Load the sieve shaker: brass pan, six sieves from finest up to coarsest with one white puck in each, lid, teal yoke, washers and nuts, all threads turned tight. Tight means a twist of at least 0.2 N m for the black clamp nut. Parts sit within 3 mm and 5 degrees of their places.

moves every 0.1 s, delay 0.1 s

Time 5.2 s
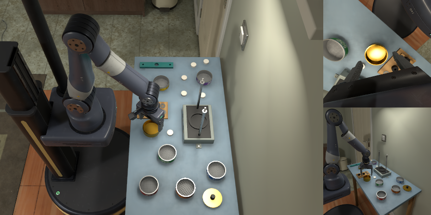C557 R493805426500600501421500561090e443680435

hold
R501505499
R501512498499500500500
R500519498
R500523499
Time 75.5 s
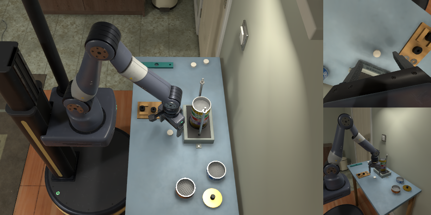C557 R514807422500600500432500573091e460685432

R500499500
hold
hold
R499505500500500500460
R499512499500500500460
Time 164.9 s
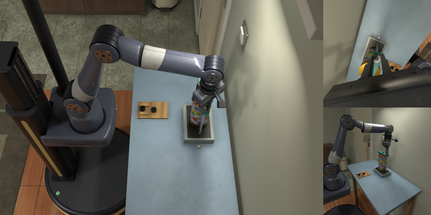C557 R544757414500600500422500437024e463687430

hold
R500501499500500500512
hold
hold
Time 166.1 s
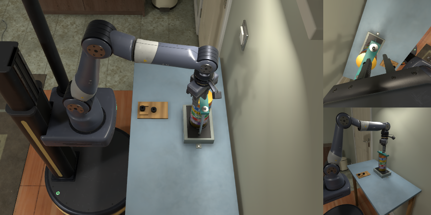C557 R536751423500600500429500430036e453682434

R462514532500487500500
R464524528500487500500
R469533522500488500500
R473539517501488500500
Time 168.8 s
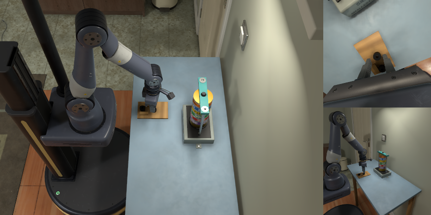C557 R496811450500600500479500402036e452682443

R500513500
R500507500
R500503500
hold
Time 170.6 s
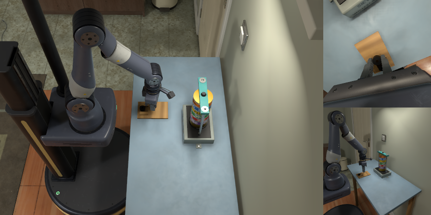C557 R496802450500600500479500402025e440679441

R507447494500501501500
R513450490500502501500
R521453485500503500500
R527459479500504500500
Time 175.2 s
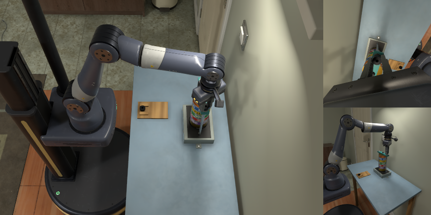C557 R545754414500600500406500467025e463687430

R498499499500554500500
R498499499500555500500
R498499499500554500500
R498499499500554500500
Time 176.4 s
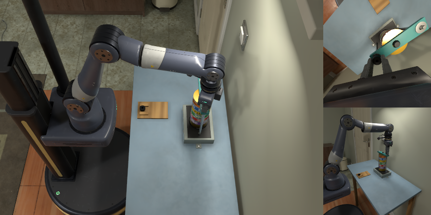C557 R545754414500600500555500583025e462686430

R497499500501553501500
R498499500500555500500
R498498500500555500500
R498498500501553500500
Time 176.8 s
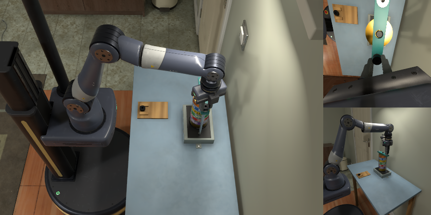C557 R545754414500600500599500517025e463687430

R498498501501554500500
R498498501500554500500
R498498501500555500500
R498498500501554500500
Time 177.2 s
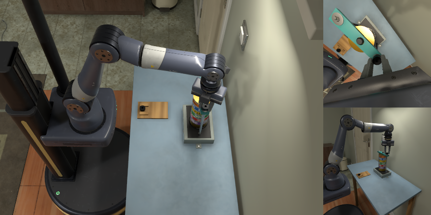C557 R545754414500600500579500438025e463687430

R499497500501554500500
R499497500500554500500
R499497500500549500500
R499497500500530500500
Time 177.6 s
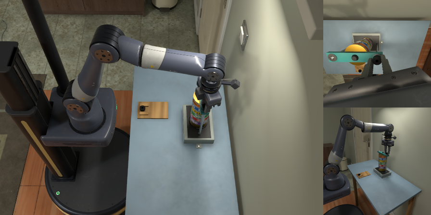C557 R545754414500600500511500401025e463687430

R499497500500511500500
hold
hold
R499499500
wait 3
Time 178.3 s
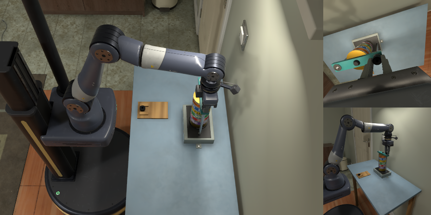C557 R545754414500600500501500400025e463687430

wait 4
R499499500500496500510
R499498500500477500509
R499498500500456500500
R499498500500447500500
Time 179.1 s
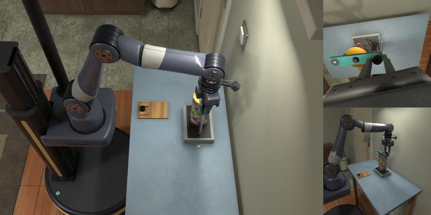C557 R545754414500600500535500406034e463687430

R499499500500445500500
R499500500500446500500
R499500500500445500500
R499500499500446500500
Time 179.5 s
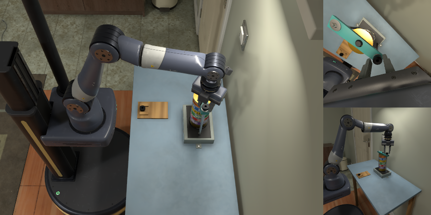C557 R545754414500600500593500463034e463687430

R499500499500445500500
R499499500500446500500
R499499500500445500500
R499500500500446500500
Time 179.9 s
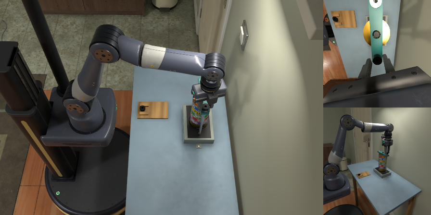C557 R545754414500600500590500544034e463687430

R499500499500446500500
R500499499500446500500
R500499500500446500500
R499500500500446500500
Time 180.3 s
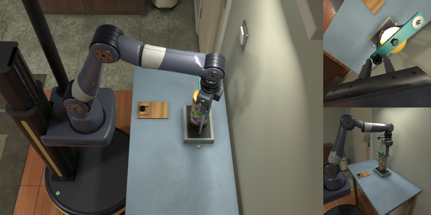C557 R545754414500600500528500596034e463687430

R499500500500446500500
R499499500500446500500
R499500500500445500500
R499500500500446500500
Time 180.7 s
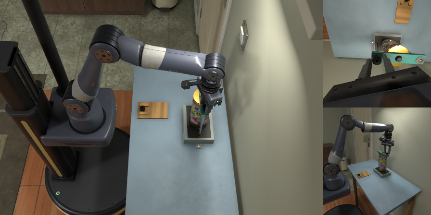C557 R545754414500600500447500585034e463687430

R499500499500446499500
R499499499500445499500
R499499500499446500500
R499500500499445500500
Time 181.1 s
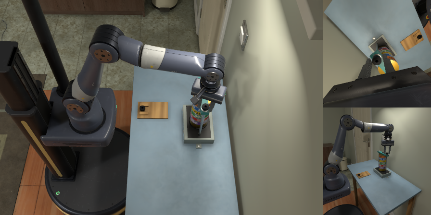C557 R545754414500600500402500519034e463687430

R499500500500445500500
R499499499500446500500
R500499499500445500500
R500500500500446499500
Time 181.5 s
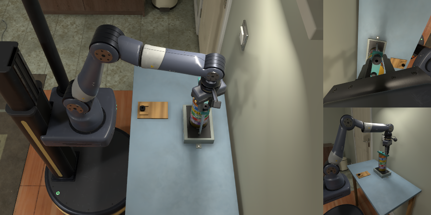C557 R545754414500600500420500440034e463687430

R499500500500449499500
R499499500500470500500
R499499500500490500500
R499500500500498500500
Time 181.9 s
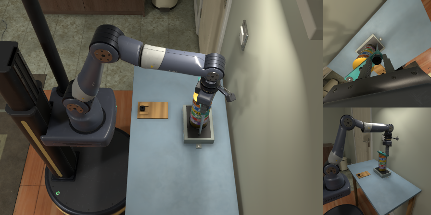C557 R545754414500600500458500409034e463687430

hold
hold
R499499499500524500480
R499499499500547500500
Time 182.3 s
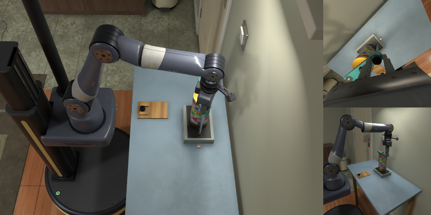C557 R545754414500600500446500416030e463687430

R500499500500554500500
R499500499500554500500
R499500499500555500500
R499499499500554500500
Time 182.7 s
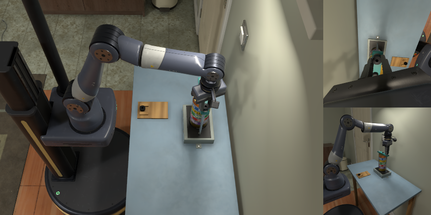C557 R545754415500600500401500484025e463687430

R499499499500554500500
R498499499500554500500
R498499499500555500500
R498500499500555500500
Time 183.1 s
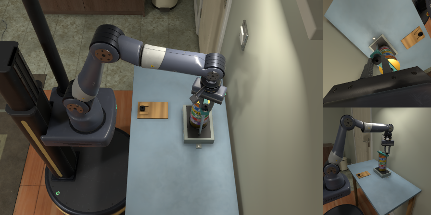C557 R545754414500600500421500562025e463687430

R497500499501555500500
R497500499501554500500
R497499499500554501500
R497499500500554501500
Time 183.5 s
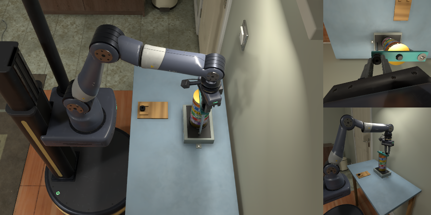C557 R545754414500600500493500600025e463687430

R497499500501554500500
R497499500501555500500
R497499500501555501500
R497499500501554501500
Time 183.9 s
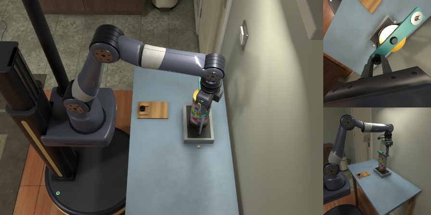C557 R545755414500600500569500573025e463687430

R498499501501555500500
R498499501501555500500
R498499501501555500500
R498499501501554500500
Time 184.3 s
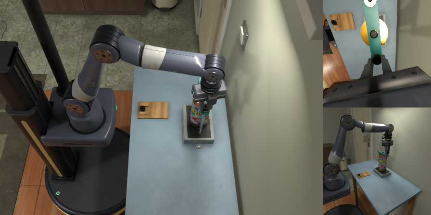C557 R545755414500600500600500497025e463687430

R498499501501554500500
R498499501501554500500
R499499501500555500500
R499499501500554500500
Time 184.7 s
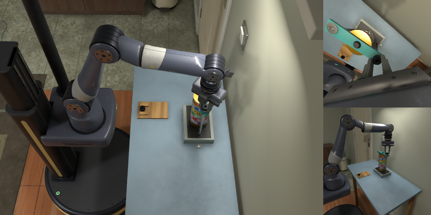C557 R545755414500600500565500424025e463687430

R499499501500554499500
R499499500500551499500
R499499500501532500500
R499499500500511500500
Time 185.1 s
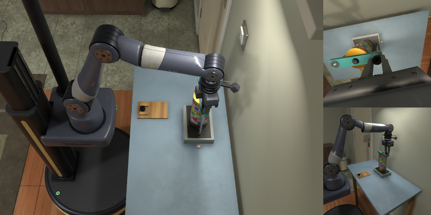C557 R545755414500600500503500400025e463687430

hold
hold
R499499500500477500510
R499499500500454500500
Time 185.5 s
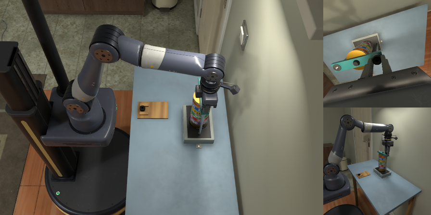C557 R545755414500600500514500401030e463687430

R499500500500445500500
R499500500500446500500
R499500500500445500500
R499499500500446500500
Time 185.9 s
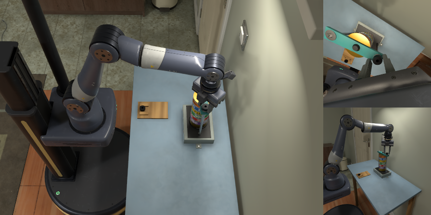C557 R545755414500600500583500444035e463687430

R500499499500445500500
R500499499500445500500
R499500500500447500500
R499500500500446500500
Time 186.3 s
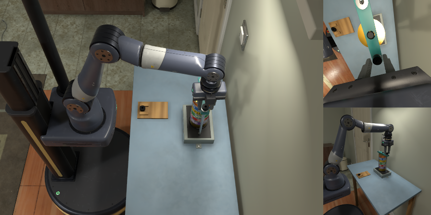C557 R545755414500600500597500525035e463687430

R499499500500446500500
R499499499500445500500
R499499500500445500500
R499500500500446500500
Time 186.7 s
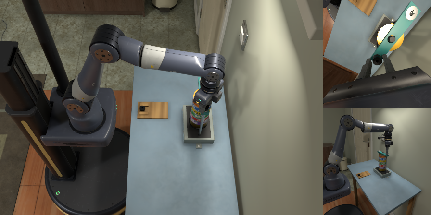C557 R545755414500600500547500588035e463687430

R499500500500445500500
R499499499500445500500
R500499499500446500500
R500499500500445499500
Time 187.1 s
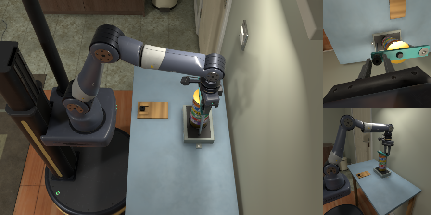C557 R545755414499600500466500594035e463687430

R499500500500446499500
R499499500499446500500
R499499500499446500500
R499500500500446500500
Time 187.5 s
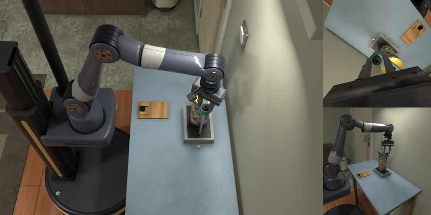C557 R545755414500600500407500538035e463687430

R499500499500446500500
R499499499500446500500
R499499500500446500500
R499500500500445500500
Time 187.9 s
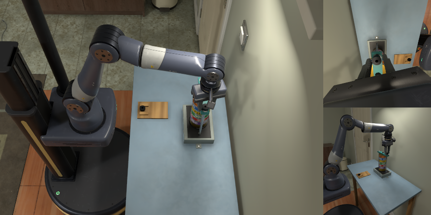C557 R545755414500600500410500457035e463687430

R500500500500446499500
R500499500500449499500
R499499500500468500500
hold
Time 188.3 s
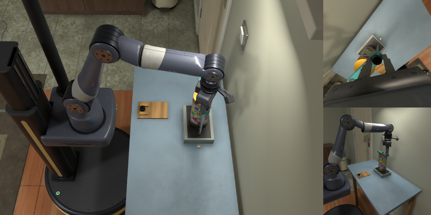C557 R545755414500600500457500410035e463687430

hold
hold
R499499499500523500479
R499499499500546500500
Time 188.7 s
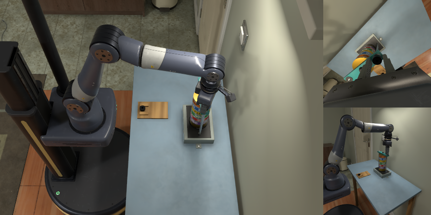C557 R545755414500600500445500416034e463687430

R499500500500553500500
R499500499500554500500
R499500499500554500500
R499500499500554500500
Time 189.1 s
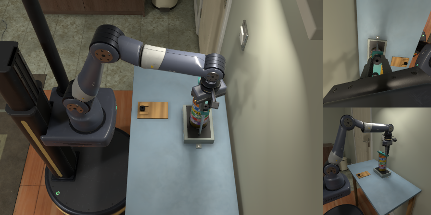C557 R545755414500600500401500483025e463687430

R498500499500555500500
R498500499500555500500
R498500499500553500500
R498500499500554500500
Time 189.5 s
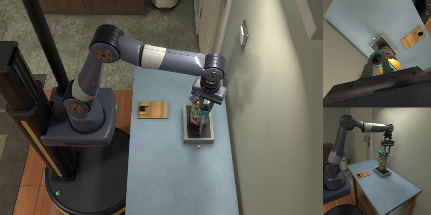C557 R545755414500600500421500562025e463687430

R498500499500554500500
R498500499501554500500
R498500500501554500500
R498500500500554500500
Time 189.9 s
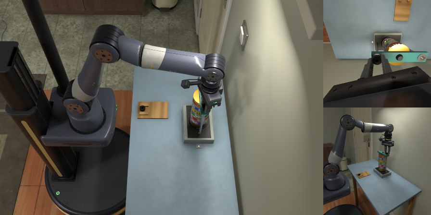C557 R545755414500600500492500600025e463687430

R497500500501555501500
R497500500501555501500
R497500500501556500500
R498500500501555500500
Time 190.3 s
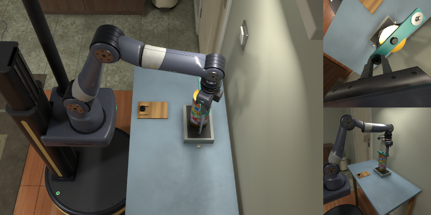C557 R545755414500600500569500573025e463687430

R498500500501555500500
R498500501501553500500
R498500501501555500500
R498500501501555500500
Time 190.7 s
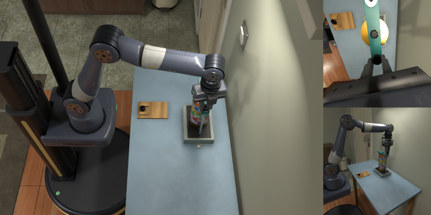C557 R545755414500600500600500497025e463687430

R498500501501554500500
R498500501501554500500
R499500501501554500500
R499500500500554500500
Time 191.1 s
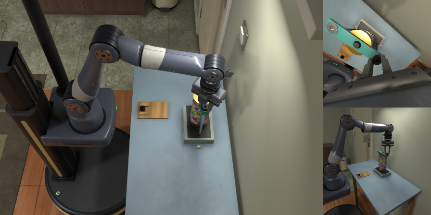C557 R545755414500600500566500425025e463687430

R499500500500555500500
R499500500501552500500
R499500500501532500500
hold
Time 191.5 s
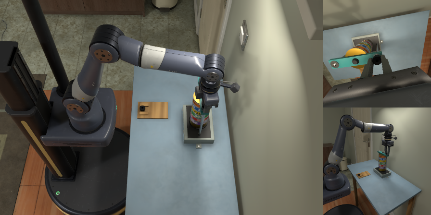C557 R545755414500600500503500400025e463687430

hold
R499500500500500500500
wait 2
R499500500500477500510
R499500500500454500509
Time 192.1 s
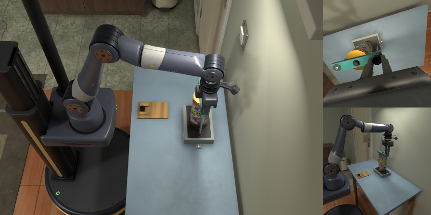C557 R545755414500600500516500401026e463687430

R499499500500446500500
R499499500500446500500
R499499500500446500500
R499500500500446500500
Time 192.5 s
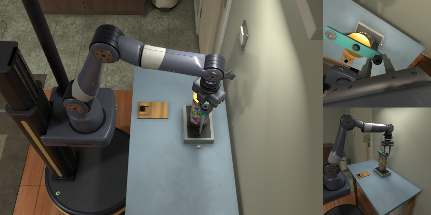C557 R544755414500600500584500445034e463687430

R500499499500446500500
R500499499500446500500
R499499500500445499500
R499500500500445499500
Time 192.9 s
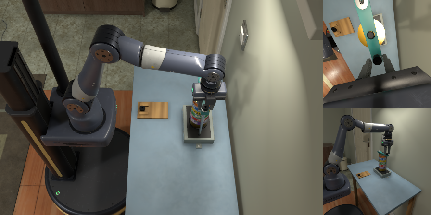C557 R545755414500600500597500525034e463687430

R499500500500446500500
R499500499499446500500
R499499499499445500500
R499499500500446500500
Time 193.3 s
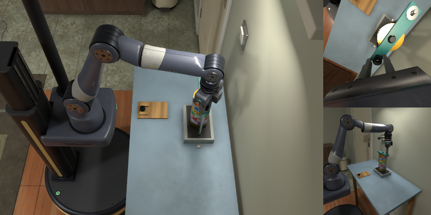C557 R545755414500600500546500589034e463687430

R499500500500446500500
R499499500500447500500
R499499500500446500500
R500500500500445500500
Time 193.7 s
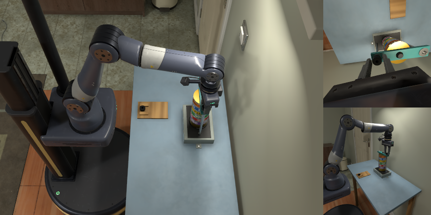C557 R545755414500600500466500594034e463687430

R500500499499445500500
R499499500499444500500
R499499500500445500500
R499499500500446500500
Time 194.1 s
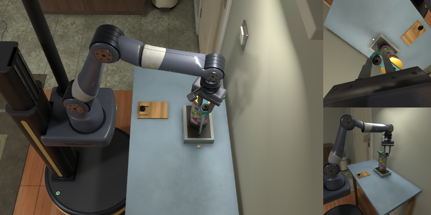C557 R545755414500600500408500538034e463687430

R499500499500445500500
R499499500500445500500
R499499500500446500500
R499500500500446499500
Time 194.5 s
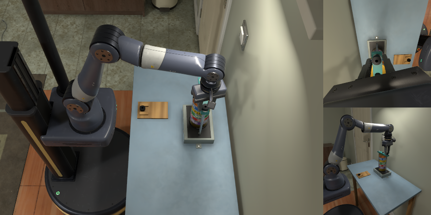C557 R545755414499600500410500456034e463687430

R500500499500446499500
R499499499500450500500
R499499500500469500500
hold
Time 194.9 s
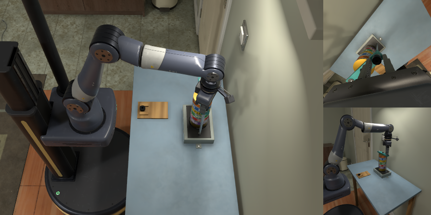C557 R545755414500600500457500409034e463687430

hold
R499500500500500500500
hold
R499499499500504500480
R499499499500523500500
